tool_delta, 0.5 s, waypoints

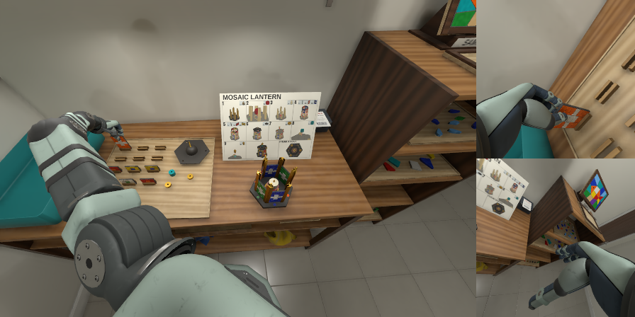R 404 261 82, 1 100 0, 55 -1 84, 81, tips 13 -10 103, 18 89 104, 3 90 105, -11 90 102. L -542 588 569, -9 100 -1, 2 -1 -100, 1, tips 13 -31 104, 21 -45 105, 3 -44 105, -8 -34 52. Base. Head 33 53. Camera 684, 0 80 60, 100 0 0

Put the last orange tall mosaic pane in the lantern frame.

R499500500 L592525445500499531499t502479491i497510496m501511494r500500497 B500500500
